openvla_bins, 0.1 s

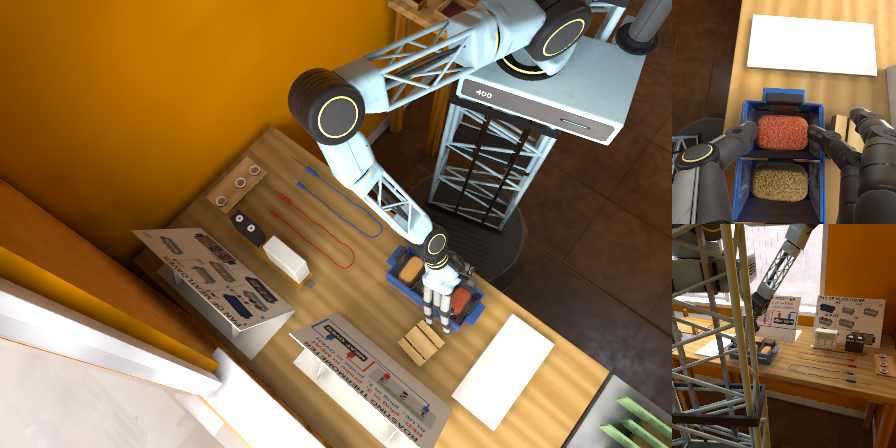R 339 206 1447, 44 63 64, -64 72 -27, 64, tips 0 -47 176, 30 94 176, 0 40 178, -30 97 176. Base. Camera 1526, -6 -39 -92

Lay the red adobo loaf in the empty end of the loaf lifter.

128 129 131 128 128 128 82 128 128 128 128 128 128 128 128 128 128 128 128 128 128 128
